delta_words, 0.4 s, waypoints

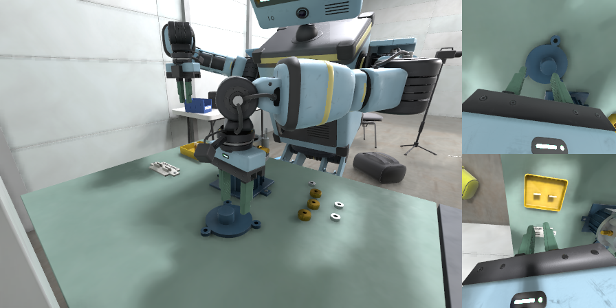R -165 90 780, 0 100 1, 92 0 -39, 18. L 6 248 372, -1 100 1, -65 -1 76, 50. Base. Camera 311, 0 36 93, 100 1 0

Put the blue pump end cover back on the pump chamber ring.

R right 0 L left 11 away 6 cw 2 B500500500
